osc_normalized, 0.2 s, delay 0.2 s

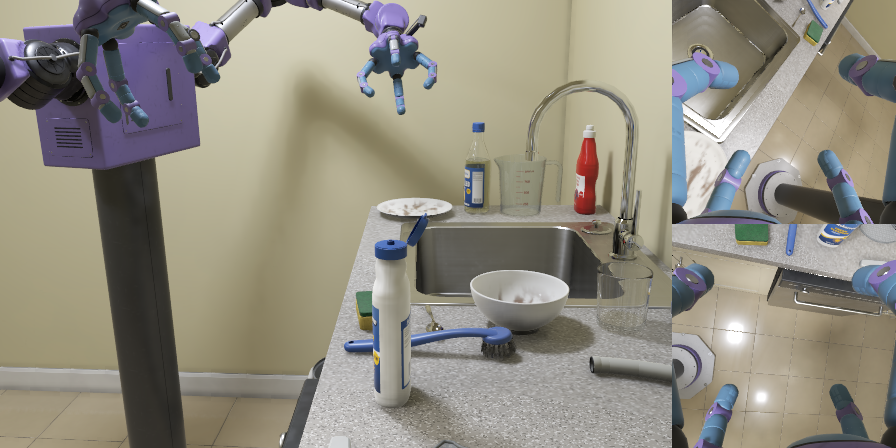R 500 -431 388, 49 7 -87, -24 -95 -21, 163, tips 0 -92 179, 90 0 179, 0 91 179, -90 0 179. L 596 317 339, 35 -74 -57, 13 -57 81, 126, tips 0 78 179, 68 0 179, 0 -68 179, -68 0 179. Camera 1146 -1214 444, -42 87 -26, 91 42 -4

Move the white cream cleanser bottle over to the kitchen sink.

[0.165, -0.036, -0.098, 0.179, -0.016, -0.095, -0.70, 0.000, 0.000, 0.000, 0.000, 0.000, 0.000, 0.000, 0.000, 0.000, 0.000, 0.000, 0.000, 0.065, -0.018, -0.013, -0.255, -0.066, 0.179, 0.01, 0.000, -0.054, 0.000, 0.002, 0.000, 0.000, 0.000, -0.001, 0.000, -0.001, 0.000, 0.000]
